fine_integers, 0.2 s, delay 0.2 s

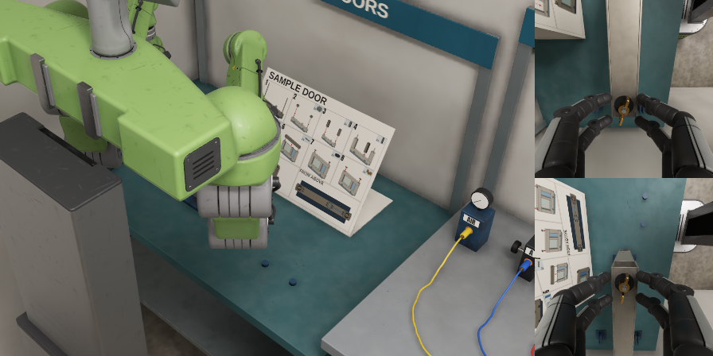R 489 172 1036, 1 0 -100, -100 -4 -1, 33, tips 18 -25 147, 18 25 147, -18 25 147, -18 -25 146. L 489 522 1035, 0 0 -100, -100 3 0, 33, tips 18 25 147, 18 -25 147, -18 -24 147, -18 25 147. Base. Camera -538 -820 2121, 57 51 -64, 67 -74 1
48948,17223,103567,-22616,21703,-81,3344,1816,-2485,14679,1842,2459,14660,-1842,2499,14699,-1842,-2469,14641,48889,52159,103514,-21902,22517,16,3336,1847,2450,14669,1842,-2486,14652,-1842,-2447,14699,-1842,2453,14654,0,0,0

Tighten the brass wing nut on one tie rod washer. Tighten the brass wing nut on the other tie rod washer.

48999,17250,103526,-29844,9762,-146,3333,1816,-2492,14677,1842,2513,14676,-1842,2489,14705,-1842,-2544,14655,48887,52175,103570,-29519,10873,21,3346,1847,2449,14673,1842,-2487,14636,-1842,-2482,14656,-1842,2462,14649,-12,-2,-1
